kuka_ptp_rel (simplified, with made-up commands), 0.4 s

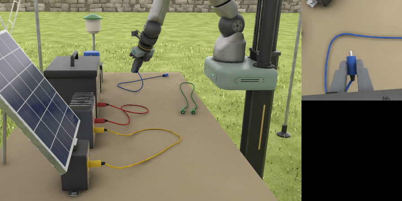R joints -11 29 -7 133 89 -17 -41, 473 -47 866, 32 -33 -89, -72 -70 0, 15. Torso joints 532. Base. Camera 558 1557 1230, -10 -95 -31, -100 9 2

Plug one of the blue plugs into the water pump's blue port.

PTP_REL {A1 8.46, A2 2.35, A3 7.60, A4 -4.33, A5 -32.13, A6 7.15, A7 1.66}
GRIP(0.0)
